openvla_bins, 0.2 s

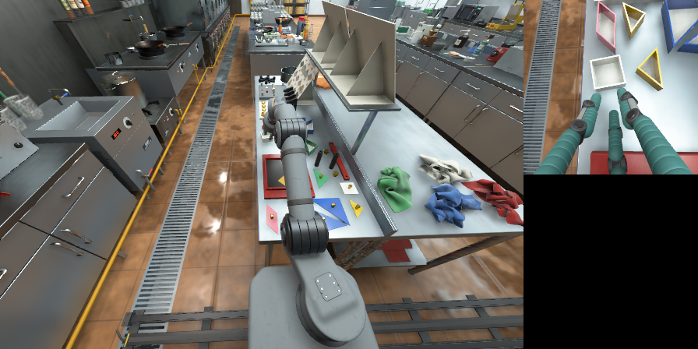R 46 -232 1010, -7 14 99, 75 -65 14, 31. Base. Camera 1511, 0 -66 -75

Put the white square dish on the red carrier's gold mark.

127 129 138 130 128 133 63 128 128 128
